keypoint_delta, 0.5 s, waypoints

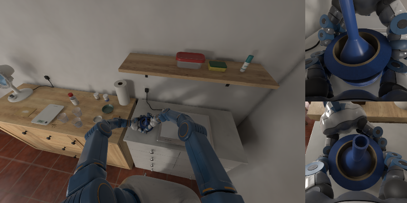R -38 816 537, -68 72 16, 23 0 97, 106, tips 0 -66 117, 16 65 118, -15 62 118. L -71 844 541, 91 37 18, 15 10 -98, 108, tips 0 72 115, 15 -63 117, -15 -55 118. Camera 872, 0 72 69, 100 0 0

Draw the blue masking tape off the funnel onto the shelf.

R500500500504500516497500485t500511503i499489502m501493501 L500500500497498521503502478t500491503i500510501m500502501
